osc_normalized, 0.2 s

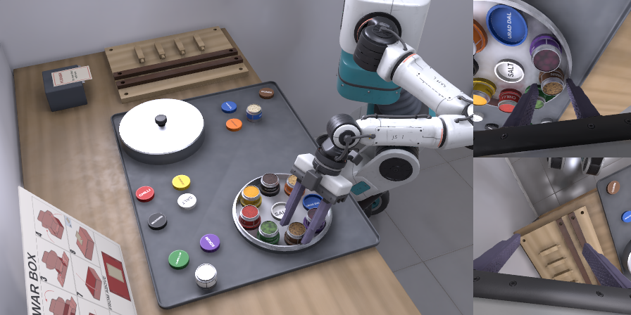R 514 -107 253, 0 0 -100, 0 100 0, 128. L 161 637 44, 26 37 -89, -82 57 0, 58. Base. Camera 99 1378 983, 19 -69 -69, -97 -25 -1

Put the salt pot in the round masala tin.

[0.000, 0.000, 0.000, 0.000, 0.000, 0.000, -1.00, 0.003, 0.003, 0.069, 0.000, 0.000, 0.000, 0.10, 0.000, 0.000, 0.000]
